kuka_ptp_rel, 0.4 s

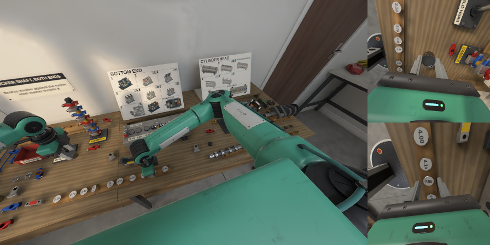R joints 75 10 -106 108 -111 77 14, 394 57 845, 0 1 -100, 100 -3 0, 45. L joints 84 65 -94 106 85 -81 -50, 546 379 962, 0 0 -100, 100 -3 0, 34. Torso joints 691. Base. Camera 129 -23 1479, 62 -22 -76, -33 -94 0

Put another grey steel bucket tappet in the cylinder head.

R: PTP_REL {A1 -0.16, A2 -0.07, A3 -0.14, A4 -0.17, A5 -0.18, A6 -0.11, A7 -0.02}
L: PTP_REL {A1 0.57, A2 -10.87, A3 2.35, A4 -0.32, A5 0.37, A6 -3.39, A7 10.34}
L: GRIP(22.2)
SET_torso({t1 2.1})
